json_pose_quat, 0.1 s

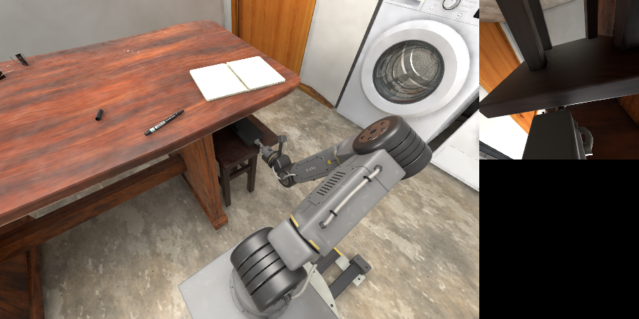R 452 -290 464, 100 -2 0, 2 100 0, 40. Base. Head -35 50. Camera 3 108 1062, 53 -37 -77, -57 -82 0
{"arm": {"position": [0.452, -0.290, 0.464], "rotation": [0.707, 0.006, 0.707, -0.005], "gripper": 0.040}, "base": [0.000, 0.000, 0.000], "head": [-0.611, 0.873]}

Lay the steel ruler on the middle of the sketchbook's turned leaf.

{"arm": {"position": [0.458, -0.290, 0.464]}}
